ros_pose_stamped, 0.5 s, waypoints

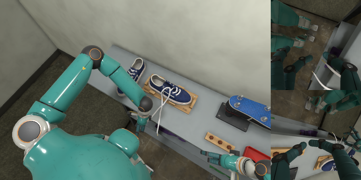R 304 -319 906, -3 47 -88, -36 82 44, 30, tips 0 -32 146, 12 -8 133, -12 37 146. L 284 28 782, -24 0 -97, 93 30 -23, 52, tips 0 26 146, 12 -72 147, -12 -15 147. Base. Camera 144 -131 1693, 31 31 -90, 54 -84 -10
right_pose: {position: {x: 0.3043, y: -0.3185, z: 0.9056}, orientation: {x: -0.183, y: 0.953, z: 0.239, w: 0.030}}
right_gripper: {position: 0.0297}
right_thumb: {thumb_x: 0.0000, thumb_y: -0.0321, thumb_z: 0.1456}
right_index: {index_x: 0.0115, index_y: -0.0082, index_z: 0.1334}
right_middle: {middle_x: -0.0115, middle_y: 0.0374, middle_z: 0.1465}
left_pose: {position: {x: 0.2838, y: 0.0280, z: 0.7817}, orientation: {x: -0.589, y: -0.799, z: 0.071, w: 0.097}}
left_gripper: {position: 0.0525}
left_thumb: {thumb_x: 0.0000, thumb_y: 0.0261, thumb_z: 0.1456}
left_index: {index_x: 0.0115, index_y: -0.0720, index_z: 0.1468}
left_middle: {middle_x: -0.0115, middle_y: -0.0149, middle_z: 0.1467}
base: {forward: 0.0000, left: 0.0000, turn_left: 0.000}

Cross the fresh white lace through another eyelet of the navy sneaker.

right_gripper: {position: 0.0293}
right_thumb: {thumb_x: 0.0000, thumb_y: -0.0317, thumb_z: 0.1459}
right_index: {index_x: 0.0115, index_y: -0.0084, index_z: 0.1332}
right_middle: {middle_x: -0.0115, middle_y: 0.0380, middle_z: 0.1465}
left_pose: {position: {x: 0.2876, y: 0.0285, z: 0.8008}, orientation: {x: -0.589, y: -0.799, z: 0.071, w: 0.097}}
left_gripper: {position: 0.0604}
left_thumb: {thumb_x: 0.0000, thumb_y: 0.0342, thumb_z: 0.1455}
left_index: {index_x: 0.0115, index_y: -0.0719, index_z: 0.1474}
left_middle: {middle_x: -0.0115, middle_y: -0.0148, middle_z: 0.1472}
